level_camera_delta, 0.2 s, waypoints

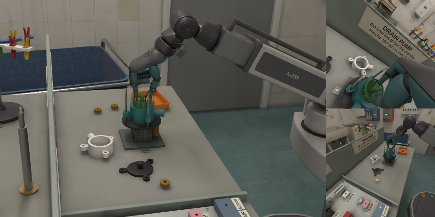R -40 517 1212, 0 100 0, -100 0 -9, 6, tips 15 29 122, 15 66 123, 7 34 81, -9 30 72, -18 31 64. Base. Camera 667, 2 42 91, 100 -4 0

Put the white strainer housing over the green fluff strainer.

R500491500500500500505t500495500i500504500m499502505r500501503l500501503 B500500500
